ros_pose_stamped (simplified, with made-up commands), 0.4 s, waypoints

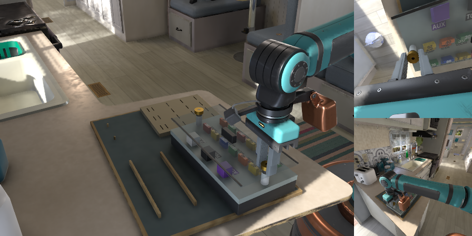R 759 -101 108, 0 0 -100, -37 -93 0, 24. Camera 1342 208 608, -61 -60 -51, -69 73 -3
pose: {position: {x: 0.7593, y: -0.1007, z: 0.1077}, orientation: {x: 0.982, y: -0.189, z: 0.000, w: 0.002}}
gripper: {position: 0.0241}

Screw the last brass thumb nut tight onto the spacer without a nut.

pose: {position: {x: 0.7594, y: -0.1008, z: 0.1074}, orientation: {x: 0.825, y: -0.565, z: -0.001, w: 0.002}}
gripper: {position: 0.0000}
